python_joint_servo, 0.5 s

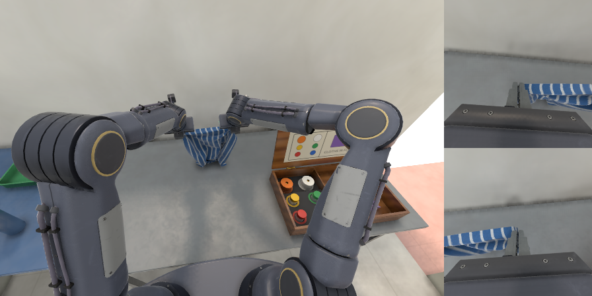R joints 9 40 36 89 -75 48 58, 633 -131 1040, 59 -1 -80, 0 -100 0, 3. L joints -39 42 -29 86 -21 28 31, 634 75 1040, 59 -1 -80, 0 -100 1, 2. Torso joints 529. Base. Head -8 47. Camera 53 -11 1545, 67 -9 -73, -14 -99 0
right.servo_j([0.159, 0.691, 0.628, 1.550, -1.310, 0.835, 1.004])
right.gripper.move(0.003)
left.servo_j([-0.684, 0.728, -0.502, 1.500, -0.362, 0.481, 0.545])
left.gripper.move(0.002)
torso.move(0.529)
base.move(0.000, 0.000, 0.000)
head.move(-0.138, 0.821)

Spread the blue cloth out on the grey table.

right.servo_j([0.169, 0.378, 0.731, 1.821, -1.072, 0.927, 1.021])
right.gripper.move(0.000)
left.servo_j([-0.961, 0.408, -0.613, 1.790, -0.473, 0.650, 0.654])
head.move(-0.141, 0.821)
